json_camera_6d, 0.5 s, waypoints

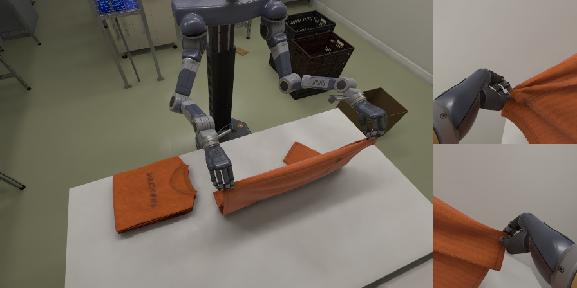R 43 140 729, 24 95 22, 24 16 -96, 0, tips 18 48 121, 19 62 126, 4 57 125, -13 51 122, -27 53 109. L 619 -34 847, 24 95 22, -24 -16 96, 0, tips 21 -46 121, 28 -60 126, 4 -59 127, -12 -50 122, -28 -52 109. Base. Camera 1748, -1 -58 -81
{"right": {"position": [0.043, 0.140, 0.729], "rotation": [0.942, -0.281, 0.185, 0.236, 0.159, -0.959], "gripper": 0.000, "thumb": [0.018, 0.048, 0.121], "index": [0.019, 0.062, 0.126], "middle": [0.004, 0.057, 0.125], "ring": [-0.013, 0.051, 0.122], "little": [-0.027, 0.053, 0.109]}, "left": {"position": [0.619, -0.034, 0.847], "rotation": [-0.940, 0.282, -0.192, -0.243, -0.158, 0.957], "gripper": 0.000, "thumb": [0.021, -0.046, 0.121], "index": [0.028, -0.060, 0.126], "middle": [0.004, -0.059, 0.127], "ring": [-0.012, -0.050, 0.122], "little": [-0.028, -0.052, 0.109]}, "base": [0.000, 0.000, 0.000]}

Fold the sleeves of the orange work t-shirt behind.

{"right": {"position": [0.039, 0.142, 0.755], "rotation": [0.942, -0.281, 0.185, 0.235, 0.159, -0.959], "gripper": 0.000, "thumb": [0.020, 0.072, 0.107], "index": [0.020, 0.039, 0.117], "middle": [0.005, 0.047, 0.120], "ring": [-0.013, 0.052, 0.122], "little": [-0.027, 0.053, 0.109]}, "left": {"position": [0.615, -0.033, 0.872], "rotation": [-0.941, 0.283, -0.187, -0.235, -0.145, 0.961], "gripper": 0.000, "thumb": [0.020, -0.072, 0.106], "index": [0.020, -0.038, 0.117], "middle": [0.004, -0.046, 0.120], "ring": [-0.012, -0.051, 0.122], "little": [-0.028, -0.052, 0.109]}, "base": [0.000, 0.000, 0.000]}
